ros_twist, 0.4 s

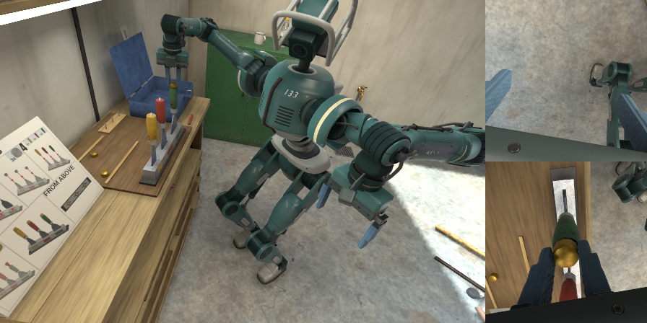R 365 -332 1036, 0 -1 -100, -85 53 -1, 26. L 310 471 1044, 0 0 -100, 0 -100 0, 110. Base. Camera 755 639 1481, -50 -61 -61, -82 55 13

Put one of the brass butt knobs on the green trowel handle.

right_twist: {linear: {x: -0.001, y: 0.000, z: 0.000}, angular: {x: 0.00, y: 0.01, z: 1.25}}
right_gripper: {position: 0.041}
left_twist: {linear: {x: 0.000, y: 0.000, z: 0.000}, angular: {x: 0.00, y: 0.00, z: 0.00}}
left_gripper: {position: 0.110}
cmd_vel: {linear: {x: 0.000, y: 0.000}, angular: {z: 0.000}}
